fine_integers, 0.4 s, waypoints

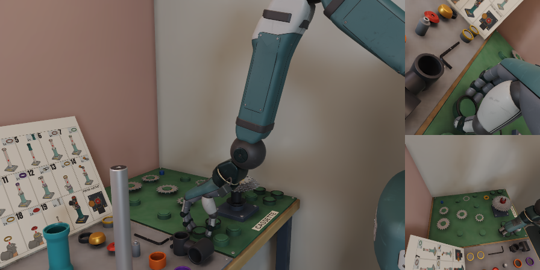R 536 41 20, 2 0 -100, 100 5 2, 35, tips 15 21 124, 21 72 125, 4 71 126. Base. Camera 91 632 405, 58 -79 -20, -81 -59 -1
53587,4090,1964,21548,22702,216,3525,1503,2116,12434,2127,7154,12526,391,7130,12562,0,0,0

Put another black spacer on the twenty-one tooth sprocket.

53559,3945,3736,21557,22660,182,2070,1513,2778,12335,2113,6823,12470,401,6859,12495,14,0,-2
